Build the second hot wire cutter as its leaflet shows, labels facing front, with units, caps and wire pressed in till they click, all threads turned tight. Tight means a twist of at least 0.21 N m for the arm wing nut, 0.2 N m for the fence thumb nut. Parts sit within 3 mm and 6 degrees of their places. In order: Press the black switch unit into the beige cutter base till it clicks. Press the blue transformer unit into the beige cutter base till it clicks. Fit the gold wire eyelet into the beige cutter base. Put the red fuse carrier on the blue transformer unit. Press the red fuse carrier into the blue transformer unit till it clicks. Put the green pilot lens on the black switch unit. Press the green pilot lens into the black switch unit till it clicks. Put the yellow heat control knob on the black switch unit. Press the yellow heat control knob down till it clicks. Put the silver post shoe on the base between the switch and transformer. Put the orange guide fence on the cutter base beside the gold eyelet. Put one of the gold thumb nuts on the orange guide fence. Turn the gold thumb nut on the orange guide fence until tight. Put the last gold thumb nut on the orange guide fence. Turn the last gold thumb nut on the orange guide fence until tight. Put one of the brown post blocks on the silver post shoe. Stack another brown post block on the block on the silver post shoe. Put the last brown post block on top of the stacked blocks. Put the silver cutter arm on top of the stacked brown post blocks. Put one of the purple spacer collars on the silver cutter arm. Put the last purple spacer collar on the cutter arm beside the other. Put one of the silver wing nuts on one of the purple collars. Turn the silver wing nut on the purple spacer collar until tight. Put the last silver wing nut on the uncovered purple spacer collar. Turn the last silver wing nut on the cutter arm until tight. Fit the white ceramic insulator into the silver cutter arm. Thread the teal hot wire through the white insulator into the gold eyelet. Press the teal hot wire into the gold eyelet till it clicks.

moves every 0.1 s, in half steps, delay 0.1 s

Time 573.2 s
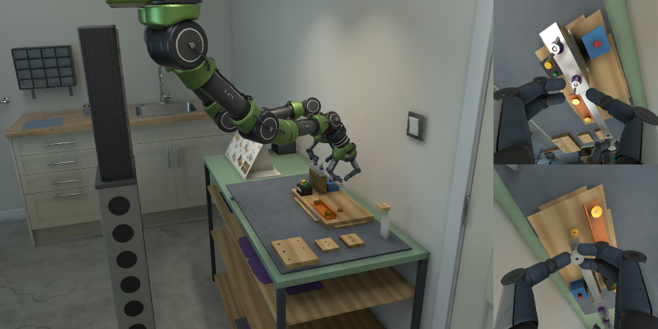C520 R588654628495600497400495499008t500486629i512510630m488511630e508583574 L576649672493600502595507470026t500522629i512479631m488479631e479594651

hold
hold
hold
R498500498
R498504498
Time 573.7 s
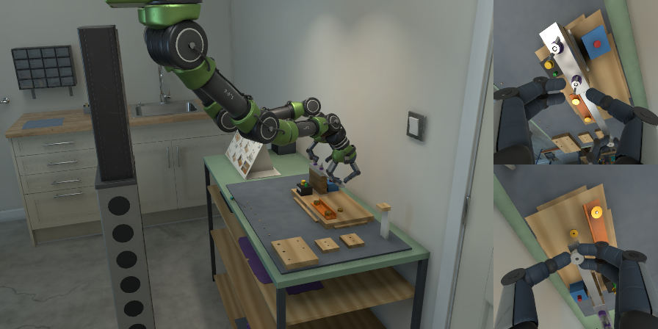C520 R588656628495600497400495499008t500486629i512510630m488511630e508583574 L576649672493600502595507470026t500522629i512479631m488479631e479594651

R498506498
R498506498
hold
hold
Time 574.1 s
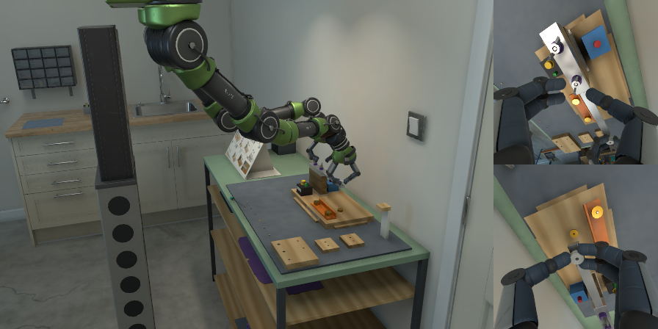C520 R588657628495600497400495499008t500486629i512510630m488511630e508582574 L576649672493600502595507470026t500522629i512479631m488479631e479594651

hold
R497504496
R497508496
R497508496
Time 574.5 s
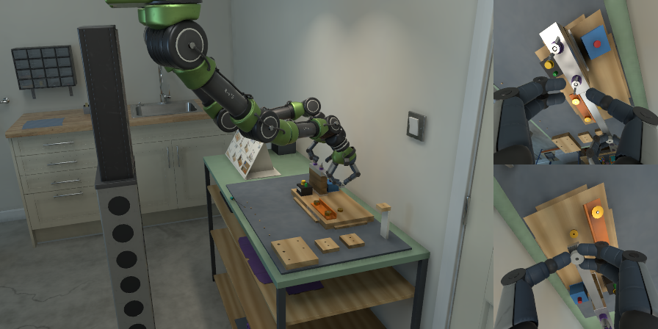C520 R588658628495600497400495499008t500486629i512510630m488511630e508582574 L576649672493600502595507470026t500522629i512479631m488479631e479594651

hold
Rt500503498i500497498m500499501
hold
hold
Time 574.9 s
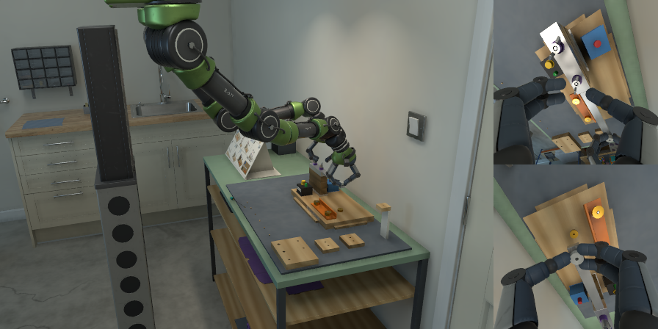C520 R588658628495600497400495499007t500486629i512510630m488511630e509582574 L576649672493600502595507470026t500522629i512479631m488479631e479593651

R498500498
R498498498t500502499i500498499
Rt500501500i500499500m500499500
Rt500499500i500501500m500500499
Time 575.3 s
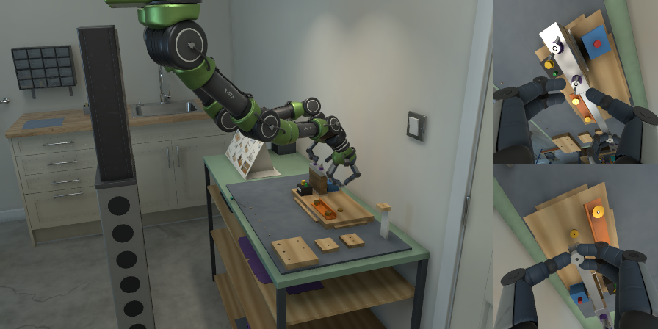C520 R588658628495600497400495499007t500486629i512510630m488511630e509582574 L576649672493600502595507470026t500522629i512479631m488479631e479593651

Rt500498500i500502500m500502499
Rt500496500i500504500m500504500
Rt500495500i500505500m500505500
Rt500490500i500512500m500513501
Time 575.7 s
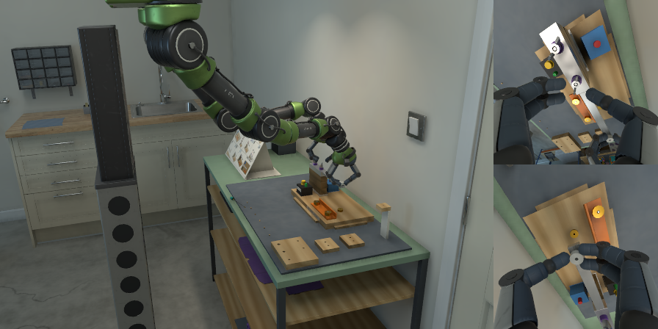C520 R588658628495600497400495499013t500483629i512513630m488513630e509582574 L576649672493600502595507470026t500522629i512479631m488479631e479594651

Rt500493500m500514501
Rt500495500m500514500
Rm500509500
R497496496m500501500
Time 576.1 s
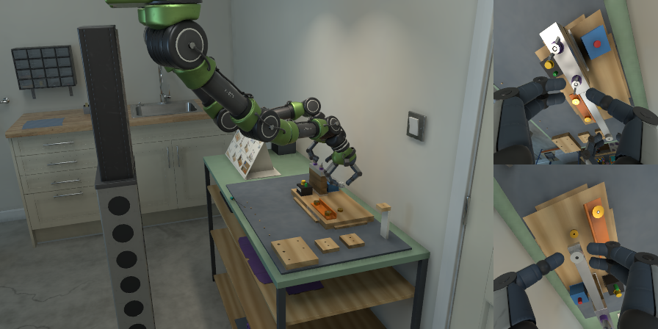C520 R588658628495600497400495499033t500475629i512523630m488527630e509582574 L576649672493600502595507470026t500522629i512479631m488479631e479594651

R497484496m500496500
R497472496
R498460498
R498460498
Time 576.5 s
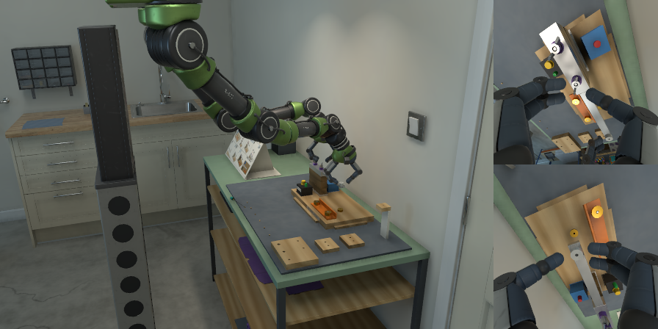C520 R588656628495600497400495499032t500475629i512524630m488525630e508582574 L576649672493600502595507470026t500522629i512479631m488479631e479594651

R498472498
hold
R497494496
hold
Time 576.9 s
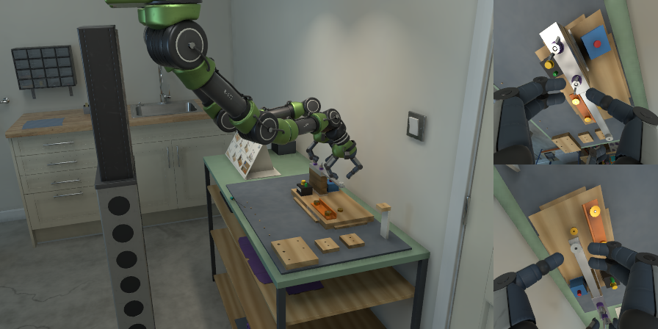C520 R588651628495600497400495499032t500475629i512524630m488524630e508583573 L576649672493600502595507470026t500522629i512479631m488479631e479594651

hold
R497470496t500504500i500496500m500497500 L499478510
R498440498t500505500m500496500 L501456524
R498416498 L505424546502498500500
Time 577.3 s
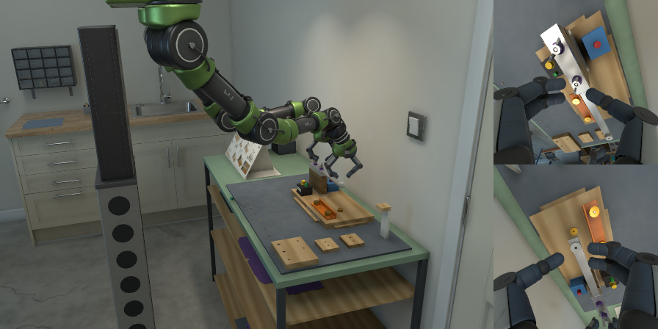C520 R588649628495600497400495499029t500477629i512523630m488523630e507584573 L576647673493600502595507470026t500522629i512479631m488479631e479593651

R498418498t500504500i500496500m500496500 L507402560502496500500
R498442498t500501500i500500501m500500501 L508388570504496499500
R498470498t500502499i500499500m500499500 L508382572504496499500
Rt500501500i500498500m500497500 L508382572
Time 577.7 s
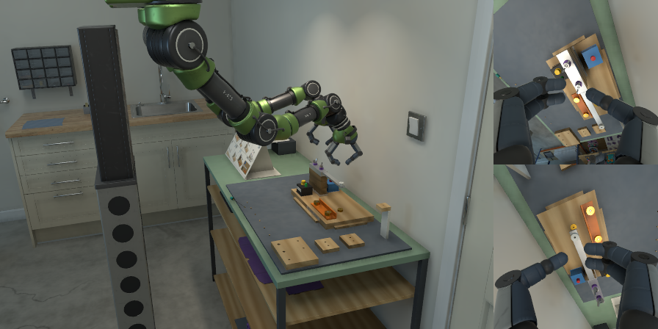C520 R588637628496600497400496499022t500481629i512519630m488520630e507584573 L577631684494600503596507472026t500522629i512479631m488479631e483590656

Ri500499500m500499500 L510382569502496500500
Rt500503499i500498499m500498499 L510382569502496500500
Rt500500501i500499500m500499500 L508382570502496500500
Rt500501500 L508382570504496501500
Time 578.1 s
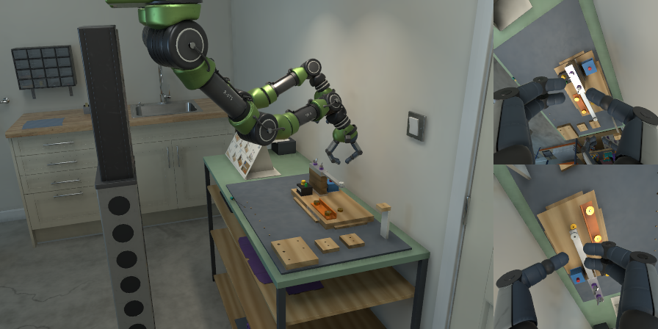C520 R588636628495600497400495499018t500483629i512518630m488518630e507584573 L579611696494600505596507474026t500522629i512479631m488479631e489582663

Rt500502499i500498500m500498500 L508384568504496501500
Rt500500501i500499501m500499501 L506400558
Rt500499501 L504422544502498500500
Rt500498501 L501454524
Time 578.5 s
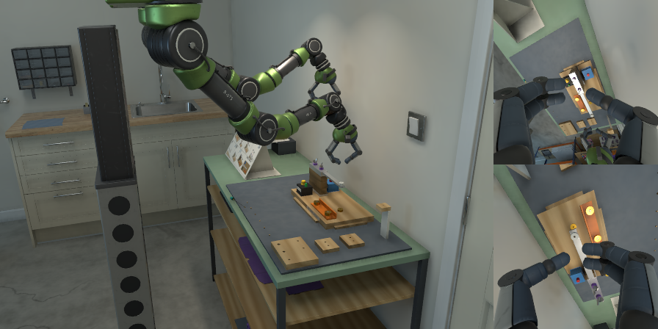C520 R588636628495600497400495499016t500483629i512517630m488517630e507584573 L581592708493600506597508476026t500522629i512479631m488479631e496570671

hold
hold
hold
hold
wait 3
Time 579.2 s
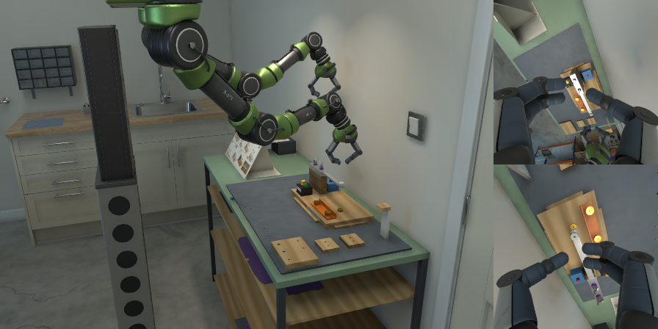C520 R588636628495600497400495499018t500482630i512517631m488517631e507584573 L581588711494600506597508477026t500522629i512479631m488479631e497566673

hold
R497502496 L499502494
R497516496e504514501 L499516494e504514499
R497534496e504532501 L497534496e504532499
R499546496e504546501 L497548496e502546502
R500546498e504546501 L498546498e504546501
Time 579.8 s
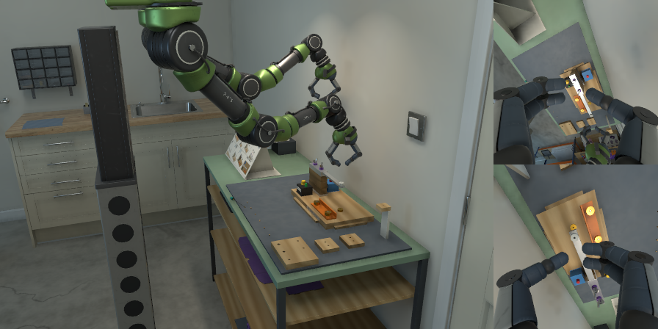C520 R588639628495600497400495499018t500482630i512517631m488517631e507587573 L581591710494600507597508477026t500522629i512479631m488479631e497569673

R500534498e504536501 L500534498e504534501
R498518498
L497502496
hold
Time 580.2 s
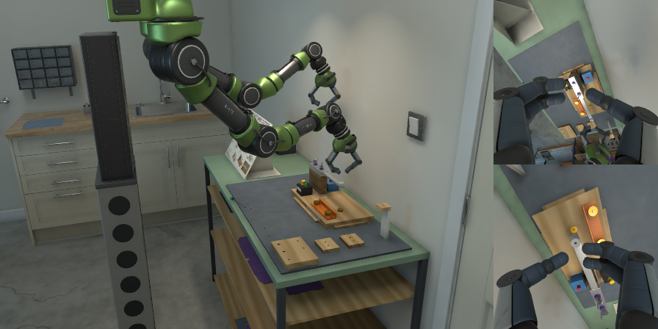C520 R588646628495600497400495499018t500482630i512517631m488517631e507594573 L582598711493600506597508477026t500522629i512479631m488479631e498576673

hold
L497500496
hold
R494502499
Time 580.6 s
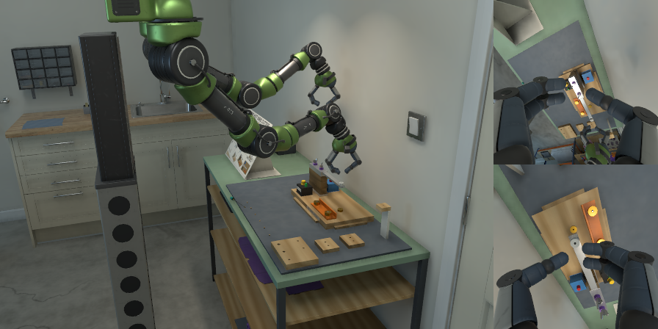C520 R588646628495600497400495499018t500482630i512517631m488517631e507594573 L581598710494600506597508477026t500522629i512479631m488479631e498576673

R474508504502496500500
R447518512502492498500
R416528520502488498500
R393538527502484498500
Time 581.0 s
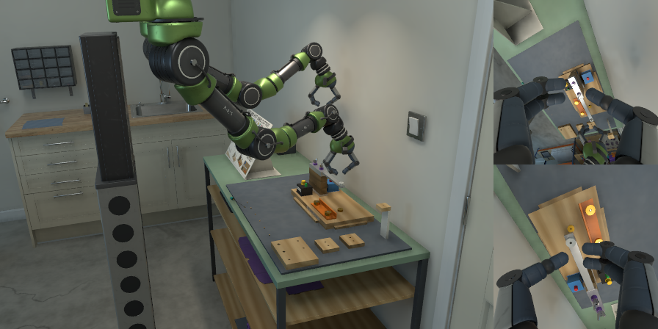C520 R584647630496600498400496497018t500482630i512517631m488517631e504596572 L582599710493600506597508477026t500522629i512479631m488479631e498576673

R379544531502482500500
R375546532502482500500
R377546532500482500500
R378546534502482500500
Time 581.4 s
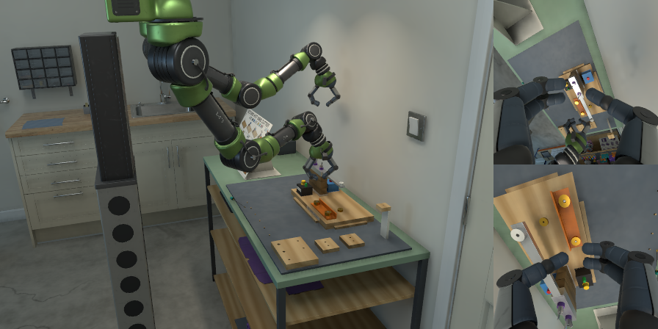C520 R565655635497600498401497487018t500482630i512517631m488517631e492605569 L581598710494600506597508477026t500522629i512479631m488479631e498576673

R378544534502482500500
R378544534502482500500
R377544532502484500500
R377546532502482500500
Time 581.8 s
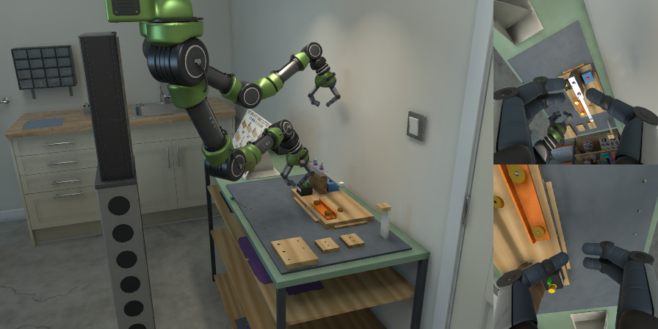C520 R544663641498600498403498476018t500482630i512517631m488517631e480611565 L581598710493600506597508477026t500522629i512479631m488479631e498576673

R377546532502482500500
R376546534502482500500
R378544534502482498500
R378544534502482498500
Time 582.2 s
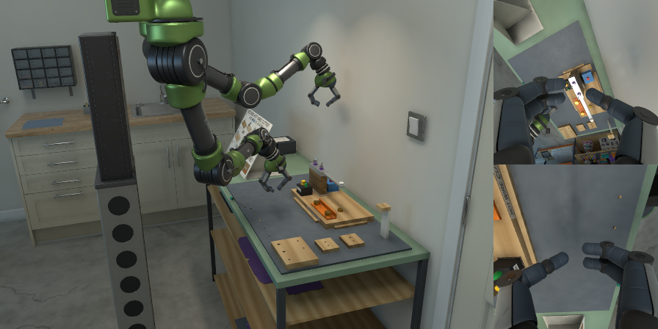C520 R523671648499600499406499466018t500482630i512517631m488517631e472614563 L581598710494600506597508477026t500522629i512479631m488479631e498576673

R377546532502482500500
R383544531502484500500
R401536526502486500500
R428524518502490500500
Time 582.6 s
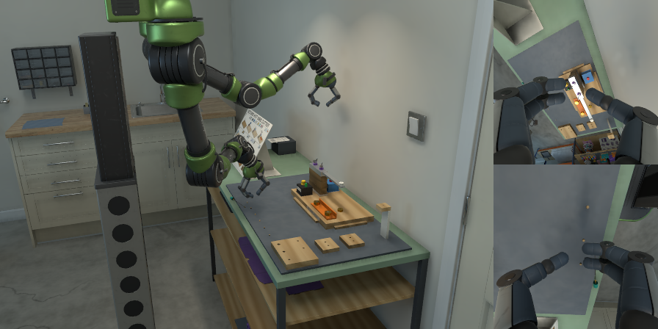C520 R502679654500600499410500456018t500482630i512517631m488517631e465615562 L581598710494600506597508477026t500522629i512479631m488479631e498576673

R459512510
R482504503
hold
hold
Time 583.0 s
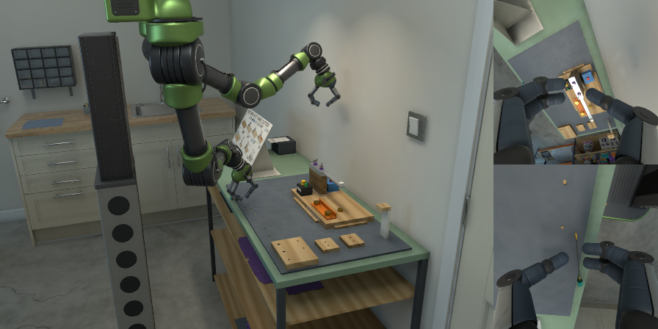C520 R492682657501600500412501452018t500482630i512517631m488517631e462615563 L581598710494600506597508477026t500522629i512479631m488479631e498576673

R499508496500504500500
R499518494500508500500
R499530492500512500500
R499536492502514502500
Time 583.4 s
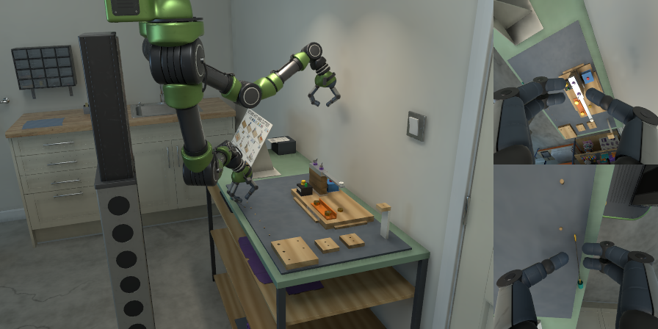C520 R492684656500600500411500455018t500482630i512517631m488517631e462615564 L581598710494600506597508477026t500522629i512479631m488479631e498576673

R497538492500512502500
R497532494
R497522496
R500514498
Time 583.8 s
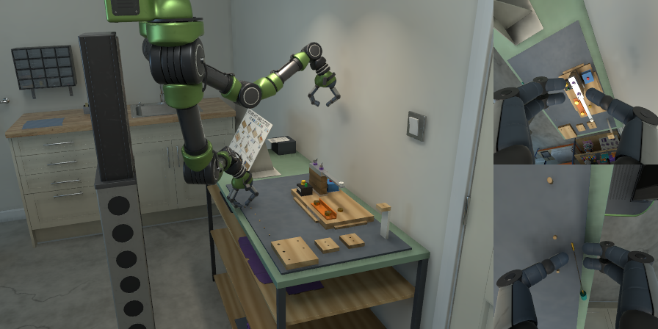C520 R492691655499600500408499461018t500482630i512517631m488517631e463614565 L581598710494600506597508477026t500522629i512479631m488479631e498576673

R500508498
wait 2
R497504496500500500500
Rt500503501i500495500m500495500
hold
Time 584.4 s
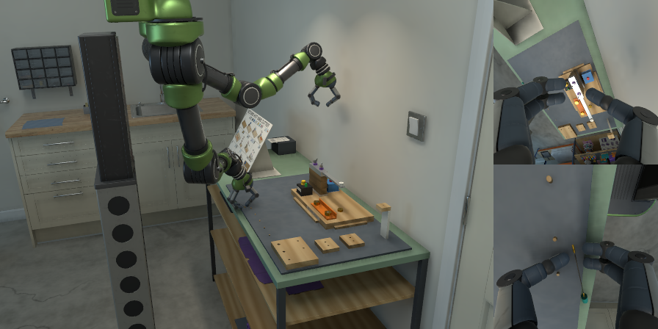C520 R492692655500600500408500461017t500483628i512517631m488517631e463614566 L581598710494600506597508477026t500522629i512479631m488479631e498576673

Rt500504501i500495500m500495500
Rt500504501i500494500m500495500
Rt500504501i500495500m500495500
Rt500504501i500495500m500495500
